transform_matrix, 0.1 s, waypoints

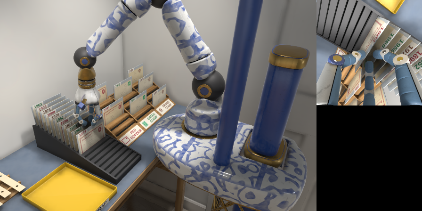R 447 186 165, 4 0 -100, 100 0 4, 18, tips 0 -17 147, 15 9 146, -14 8 146. Base. Camera -192 815 704, 42 -77 -47, -87 -49 3
matrix: -0.001 0.999 0.041 0.447 1.000 0.001 0.001 0.186 0.000 0.041 -0.999 0.165; gripper: 0.018; thumb: 0.000 -0.017 0.147; index: 0.015 0.009 0.146; middle: -0.014 0.008 0.146
base: 0.000 0.000 0.000

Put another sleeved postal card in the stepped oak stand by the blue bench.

matrix: -0.001 0.999 0.040 0.446 1.000 0.001 0.000 0.187 0.000 0.040 -0.999 0.150; gripper: 0.014; thumb: 0.000 -0.014 0.146; index: 0.012 0.007 0.145; middle: -0.012 0.007 0.145
base: 0.000 0.000 0.001
